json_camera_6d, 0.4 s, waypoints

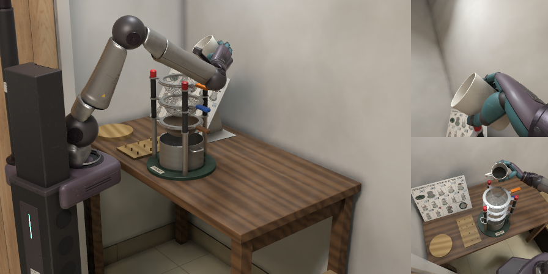R 17 -303 2142, -40 -11 91, 68 -70 21, 78, tips 15 1 125, 21 94 126, 4 94 126, -12 93 121, -28 94 107. Base. Camera 937, 1 -93 -36
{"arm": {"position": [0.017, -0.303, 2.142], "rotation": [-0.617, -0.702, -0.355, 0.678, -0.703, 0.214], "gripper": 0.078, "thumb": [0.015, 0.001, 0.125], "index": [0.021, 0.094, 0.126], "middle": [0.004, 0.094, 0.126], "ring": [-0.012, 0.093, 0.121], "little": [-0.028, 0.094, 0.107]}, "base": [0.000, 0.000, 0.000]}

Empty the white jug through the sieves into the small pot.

{"arm": {"position": [0.019, -0.299, 2.144], "rotation": [-0.751, -0.572, -0.330, 0.558, -0.817, 0.146], "gripper": 0.063, "thumb": [0.014, 0.028, 0.124], "index": [0.021, 0.081, 0.127], "middle": [0.004, 0.091, 0.126], "ring": [-0.012, 0.089, 0.121], "little": [-0.028, 0.095, 0.107]}, "base": [0.000, 0.000, 0.000]}
